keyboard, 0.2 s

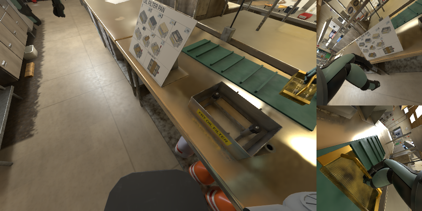R 653 309 339, 19 97 15, -64 0 77, 0, tips 13 37 103, 20 44 105, 5 41 105. L -238 79 289, 0 100 0, -35 0 -94, 40, tips 13 -13 105, 20 -66 105, 5 -65 105. Base. Camera 1287, 1 83 56, 100 -1 0

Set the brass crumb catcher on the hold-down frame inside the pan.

R> a27 r15 s4 e3
